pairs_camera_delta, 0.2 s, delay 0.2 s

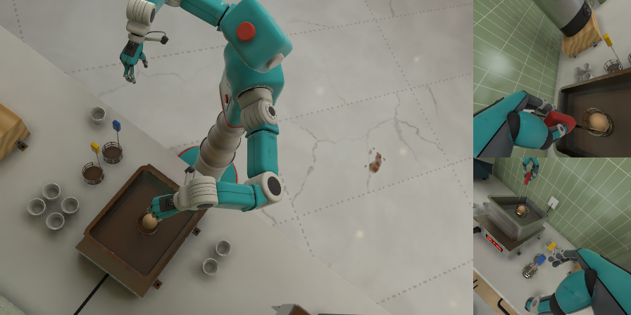R -267 -232 1092, 3 49 87, -52 75 -41, 50, tips 10 1 82, 16 61 83, 5 61 83, -6 27 43, -14 26 39. L -185 122 967, -26 35 90, 95 -8 30, 9, tips 10 -20 82, 13 -40 83, 3 -40 83, -8 -33 80, -18 -34 73. Camera 1295, 23 -34 -91

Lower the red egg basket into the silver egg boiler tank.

R: position x=+0 y=+0 z=+0 rotation rx=-0.1 ry=+0.0 rz=+0.0 grip=+1 thumb thumb_x=+0 thumb_y=+0 thumb_z=+0 index index_x=+0 index_y=+0 index_z=+0 middle middle_x=+0 middle_y=+0 middle_z=+0 ring ring_x=+0 ring_y=+0 ring_z=+0 little little_x=+0 little_y=+0 little_z=+0 | L: position x=-12 y=+17 z=+46 rotation rx=+0.1 ry=-0.2 rz=-0.2 grip=-9 thumb thumb_x=+1 thumb_y=-14 thumb_z=-5 index index_x=+1 index_y=+10 index_z=-4 middle middle_x=+0 middle_y=+5 middle_z=-2 ring ring_x=+0 ring_y=-1 ring_z=+0 little little_x=+0 little_y=-1 little_z=+0
